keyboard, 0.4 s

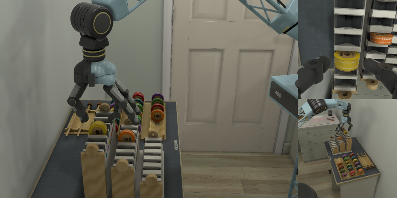R -145 506 915, -1 100 0, 100 1 -3, 54, tips 0 -40 176, 30 110 168, 0 37 178, -30 110 168. Base. Camera 727, 0 44 90, 100 0 0

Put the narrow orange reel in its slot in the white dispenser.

> d3 r12 w82 z3 thumb 0 -2 0 index 0 7 -5 middle 0 1 0 ring 0 6 -5
